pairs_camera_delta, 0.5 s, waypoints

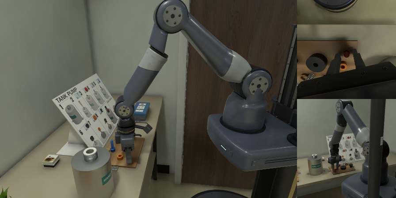R -80 235 782, 3 93 37, 14 36 -92, 34. Base. Camera 532, -2 -93 -37

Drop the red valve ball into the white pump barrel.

position x=+0 y=+0 z=+0 rotation rx=-0.1 ry=-0.1 rz=+0.1 grip=-22 | base forward=+0 left=+0 turn_left=+0.0
